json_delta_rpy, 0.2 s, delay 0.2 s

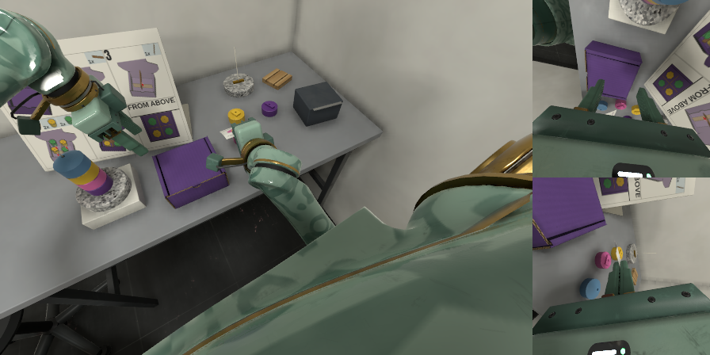R 465 -171 137, 90 -10 -42, 42 -4 91, 0. L 534 32 175, -1 -26 -97, 100 -6 0, 58. Base. Camera 122 -36 518, 45 -28 -85, -53 -85 0

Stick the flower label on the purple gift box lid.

{"right": {"position": {"x": 0.3, "y": 47.4, "z": -1.9}, "rotation": {"roll": 0.4, "pitch": -0.2, "yaw": 0.5}}}
